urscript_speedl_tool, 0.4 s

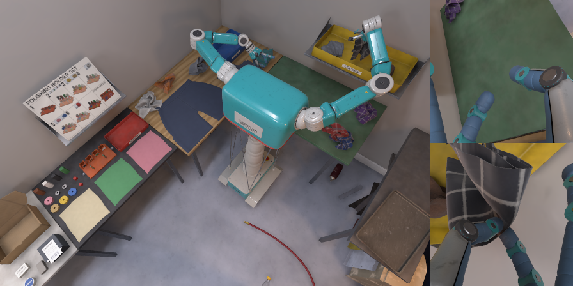R 770 962 1103, 43 76 49, 49 -66 58, 0, tips 0 -7 124, 75 0 122, 0 6 123, -76 0 122. L 239 1199 1190, 67 65 -36, -48 0 -88, 26, tips 0 20 123, 92 0 112, 0 -19 123, -94 0 110. Base. Camera 2350, -7 89 45, 100 8 0

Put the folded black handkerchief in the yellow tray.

speedl(in_tool([-0.011, 0.075, 0.106, -0.15, 0.00, 0.00]), a=5) # right
rq_move(255) # right
set_thumb([0.000, 0.000, 0.000]) # right
set_index([0.000, 0.000, 0.000]) # right
set_middle([0.000, 0.000, 0.000]) # right
set_ring([0.000, 0.000, 0.000]) # right
speedl(in_tool([0.000, 0.000, 0.000, 0.00, 0.00, 0.00]), a=5) # left
rq_move(202) # left
set_thumb([0.000, 0.000, 0.000]) # left
set_index([0.000, 0.000, 0.000]) # left
set_middle([0.000, 0.000, 0.000]) # left
set_ring([0.000, 0.000, 0.000]) # left
set_base([0.000, 0.000, 0.000])
